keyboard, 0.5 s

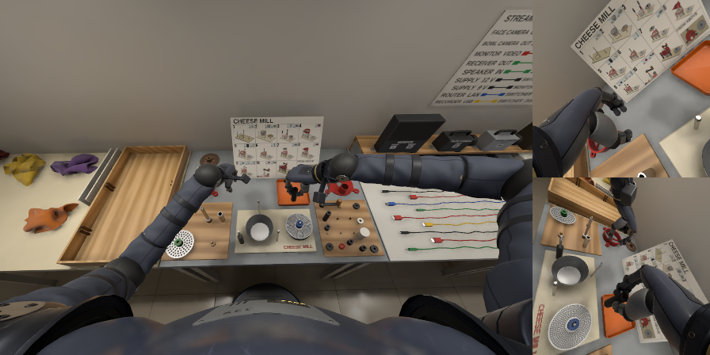R 102 558 338, 0 100 0, -84 0 54, 11, tips 14 33 124, 24 58 126, 6 60 125, -10 43 56, -22 42 51. L -139 616 409, 0 100 0, -9 0 -100, 35, tips 15 -22 124, 24 -72 125, 6 -72 125, -10 -40 66, -22 -39 59. Base. Head 0 54. Camera 1625, 0 81 58, 100 0 0

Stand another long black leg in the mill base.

R> a108 f5 w7 q7 x11 L> a104 f24 w49 q21
